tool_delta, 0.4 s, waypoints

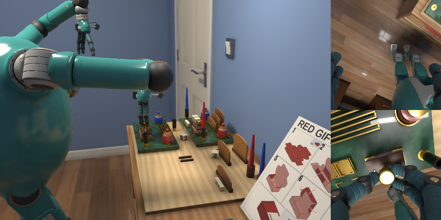R -96 399 1085, 0 100 -2, -5 -2 -100, 16, tips 0 -17 145, 12 16 146, -12 15 146. L -392 124 1352, 0 100 -1, 62 -1 -78, 126, tips 0 75 145, 12 -74 147, -12 -74 147. Base. Camera 507, -1 31 95, 100 3 0

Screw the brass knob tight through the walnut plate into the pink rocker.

R500500506500500500485t500510496i500493498m500493497 L500500501 B500500500
